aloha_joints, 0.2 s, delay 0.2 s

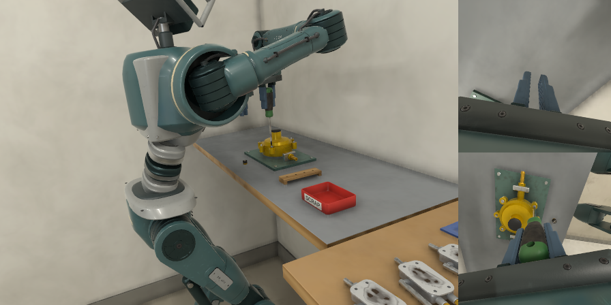R joints 107 10 -90 100 -73 90 -17, 364 39 214, -1 1 -100, -96 -29 0, 31. L joints 92 68 -90 94 91 -92 131, 463 401 130, 0 0 -100, 96 27 0, 15. Torso joints 400. Base. Camera -234 -866 380, 41 87 -29, 88 -45 -11
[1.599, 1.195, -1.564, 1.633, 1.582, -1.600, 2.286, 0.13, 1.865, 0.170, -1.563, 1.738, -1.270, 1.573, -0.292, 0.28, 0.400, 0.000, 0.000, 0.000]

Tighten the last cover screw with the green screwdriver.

[1.598, 1.195, -1.564, 1.632, 1.582, -1.599, 2.286, 0.13, 1.787, 0.158, -1.484, 1.726, -1.325, 1.662, -1.201, 0.00, 0.400, 0.000, 0.000, 0.000]
